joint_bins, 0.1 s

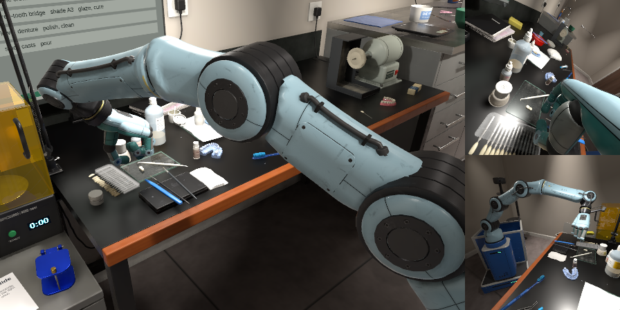R joints -61 41 17 48 -35 87 113, 744 639 53, 0 0 -100, 69 -72 0, 6, tips 20 39 128, 22 73 130, 8 52 88, -11 48 78, -25 47 71. Camera -30 316 542, 86 9 -50, 11 -99 1

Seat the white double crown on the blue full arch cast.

130 132 127 125 128 127 128 12 128 128 128 128 128 128 128 128 128 128 128 128 128 128 128
